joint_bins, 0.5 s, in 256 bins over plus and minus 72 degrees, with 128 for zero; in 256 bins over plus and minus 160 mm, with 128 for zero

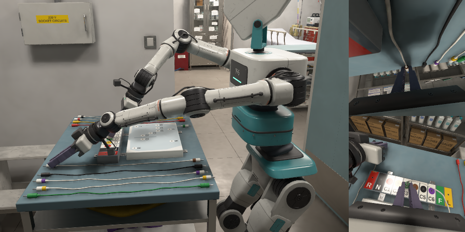R joints 114 4 -127 76 -90 51 -108, 648 -25 59, 54 1 -84, 4 -100 2, 13. L joints 87 3 -121 31 -109 24 54, 843 128 20, 83 -5 -56, 7 100 0, 13. Torso joints 333. Base. Camera 530 1159 523, -11 -94 -32, -99 12 -2

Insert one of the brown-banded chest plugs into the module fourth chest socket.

125 131 134 128 123 132 127 0 129 128 128 129 127 128 130 0 128 128 128 128
